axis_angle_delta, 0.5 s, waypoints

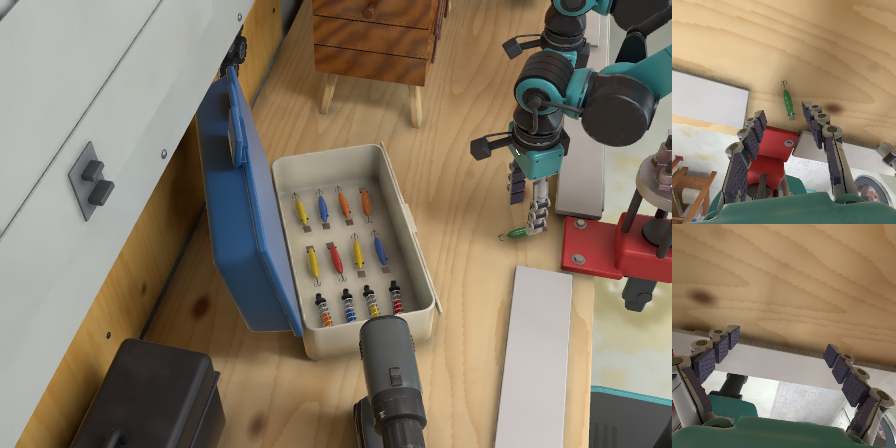R 485 -179 62, 0 0 -100, 0 -100 0, 116. L 500 68 75, -6 -4 -100, 49 -87 0, 56. Camera 577 948 1004, 17 -64 -75, -97 -24 -2

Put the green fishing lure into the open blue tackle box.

right position: 0.0 0.0 0.0; rotation: 0.28 -0.96 -0.06 0.1
left position: -0.6 -1.1 -1.5; rotation: -0.13 0.29 0.95 2.5
